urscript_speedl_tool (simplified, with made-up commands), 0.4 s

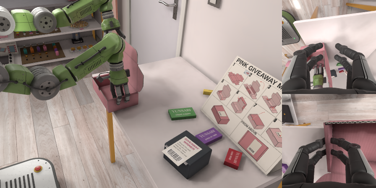R -76 646 862, 10 98 -16, -44 18 88, 3, tips 18 -9 144, 18 9 141, -18 10 142, -18 -9 145. L -120 539 1178, 24 93 -29, 94 -14 32, 31, tips 18 24 147, 18 -24 147, -18 -24 146, -18 24 147. Base. Camera 1434, 1 58 82, 100 -2 0

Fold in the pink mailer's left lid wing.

right: speedl(in_tool([0.000, 0.000, 0.000, 0.00, 0.00, 0.00]), a=5)
right: rq_move(255)
right: set_thumb([0.000, 0.000, 0.000])
right: set_index([0.000, 0.000, 0.000])
right: set_middle([0.000, 0.000, 0.000])
right: set_ring([0.000, 0.000, 0.000])
left: speedl(in_tool([-0.066, 0.015, 0.062, 0.17, -0.07, 0.16]), a=5)
left: rq_move(192)
left: set_thumb([0.000, 0.000, 0.000])
left: set_index([0.000, 0.000, 0.000])
left: set_middle([0.000, 0.000, 0.000])
left: set_ring([0.000, 0.000, 0.000])
set_base([0.000, 0.000, 0.000])
